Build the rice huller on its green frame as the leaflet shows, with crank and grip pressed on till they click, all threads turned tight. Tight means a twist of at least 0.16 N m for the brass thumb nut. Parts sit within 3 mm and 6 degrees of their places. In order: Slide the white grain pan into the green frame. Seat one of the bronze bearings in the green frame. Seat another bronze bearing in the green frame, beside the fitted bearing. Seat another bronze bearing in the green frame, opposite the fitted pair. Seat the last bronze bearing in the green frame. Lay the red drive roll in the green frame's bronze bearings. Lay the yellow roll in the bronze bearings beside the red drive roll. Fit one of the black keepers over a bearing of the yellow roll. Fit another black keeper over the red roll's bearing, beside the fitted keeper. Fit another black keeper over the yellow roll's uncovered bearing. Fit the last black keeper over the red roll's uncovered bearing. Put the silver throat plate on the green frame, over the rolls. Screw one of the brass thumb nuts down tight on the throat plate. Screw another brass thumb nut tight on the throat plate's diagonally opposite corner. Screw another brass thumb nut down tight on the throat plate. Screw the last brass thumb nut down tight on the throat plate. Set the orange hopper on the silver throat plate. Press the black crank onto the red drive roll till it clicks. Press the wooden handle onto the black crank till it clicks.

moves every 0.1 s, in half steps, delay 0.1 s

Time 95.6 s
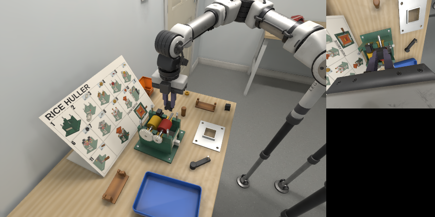C544 R502613368500600500591500458017e570544426

R502536500500500500500
R500516500
hold
hold
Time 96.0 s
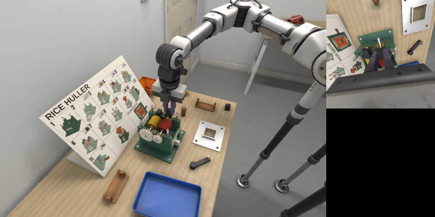C544 R502619368500600500591501458017e570546426

hold
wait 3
R500504500502500498500
R500510500
R500516500502500498500
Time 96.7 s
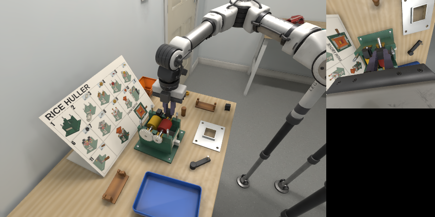C544 R502620368500600502591500458017e569546425

R502520500502500500500
R502520500
R500516500
hold
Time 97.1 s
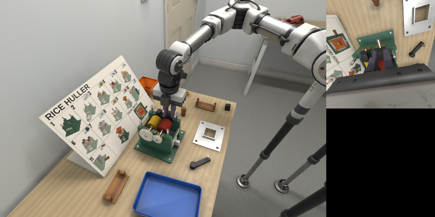C544 R502624368500600502591501458017e568548425

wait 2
R500500498500500500510
R500500500500500500507
hold
R500500500
hold
